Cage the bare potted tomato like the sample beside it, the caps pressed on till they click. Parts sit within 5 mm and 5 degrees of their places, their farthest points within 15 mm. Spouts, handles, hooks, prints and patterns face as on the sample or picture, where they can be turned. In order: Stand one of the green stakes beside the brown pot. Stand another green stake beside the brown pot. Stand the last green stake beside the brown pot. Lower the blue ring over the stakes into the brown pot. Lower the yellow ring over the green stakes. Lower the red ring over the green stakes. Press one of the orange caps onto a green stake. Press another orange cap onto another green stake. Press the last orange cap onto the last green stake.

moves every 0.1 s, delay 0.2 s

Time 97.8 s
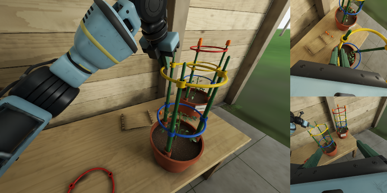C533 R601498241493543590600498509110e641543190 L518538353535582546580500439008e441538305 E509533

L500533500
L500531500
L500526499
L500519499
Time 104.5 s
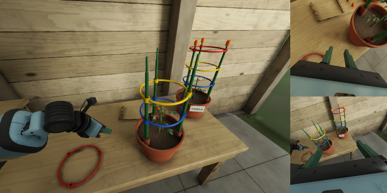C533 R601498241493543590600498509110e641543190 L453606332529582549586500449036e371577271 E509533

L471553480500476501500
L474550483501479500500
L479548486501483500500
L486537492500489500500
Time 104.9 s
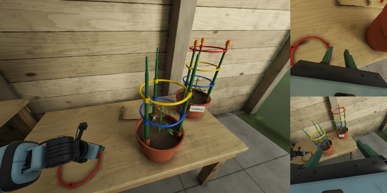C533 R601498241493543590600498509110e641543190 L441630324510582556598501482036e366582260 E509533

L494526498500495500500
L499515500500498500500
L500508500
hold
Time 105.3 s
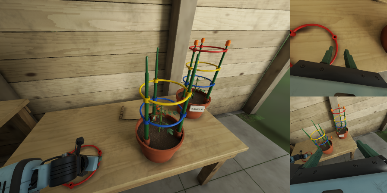C533 R601498241493543590600498509110e641543190 L436645321502581558600501495036e366588255 E509533

hold
hold
L499509501
L499519502
L500523503
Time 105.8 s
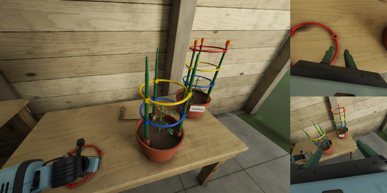C533 R601498241493543590600498509110e641543190 L436646321502582558600501496036e367589255 E509533

L500522503
L500518502
L500514501
L500509500
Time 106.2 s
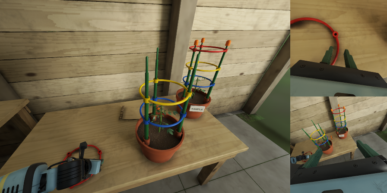C533 R601498241493543590600498509110e641543189 L435655322502582558600501496036e369592254 E509533

L500505500
hold
hold
L500501500500500500464
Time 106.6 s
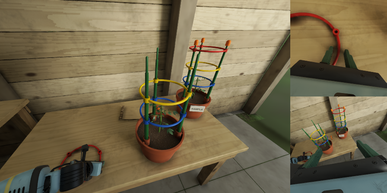C533 R601498241493543590600498509110e641543190 L435659323502582558600501496036e370594254 E509533

hold
hold
hold
hold
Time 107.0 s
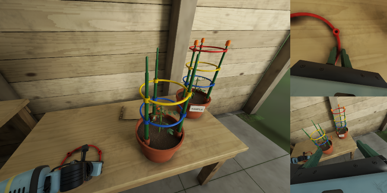C533 R601498241493543590600498509110e641543190 L435659323502582558600501496010e370594254 E509533

hold
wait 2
L501490501
L503477502
L505464503501502499500
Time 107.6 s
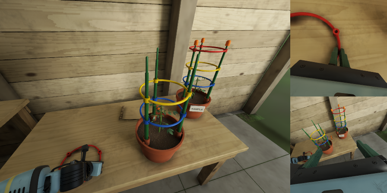C533 R601498241493543590600498509110e641543190 L435659322502582558600501496008e370594254 E509533

L509456504502503498500
L513448505501504498500
L516443506501505498500
L518441507502506498500
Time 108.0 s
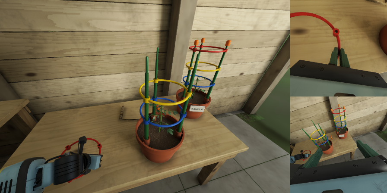C533 R601498241493543590600498509110e641543190 L438642324505581559600499493008e368589256 E509533

L518442507502506498500
L519443506502506497500
L520443506502507497500
L520443506501507497500
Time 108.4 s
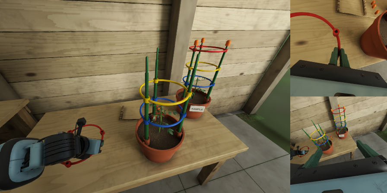C533 R601498241493543590600498509110e641543190 L446616326513579560599495484008e368583262 E509533

L521442507502506498500
L521442507502506498500
L521442506502507497500
L520443505502506497500
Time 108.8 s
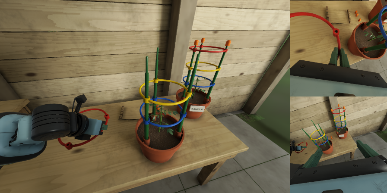C533 R601498241493543590600498509110e641543190 L455591329522577560596492474008e373578273 E509533

L521442505503506498500
L521442505503506498500
L522442505502507497500
L522443504503507497500
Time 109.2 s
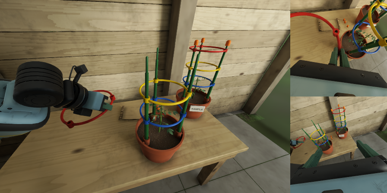C533 R601498241493543590600498509110e641543189 L464566331531574560593489465008e383570286 E509533

L522443503504506498500
L523443501504506498500e522458514
L524444500504507499500e518455509
L526444498504507499500
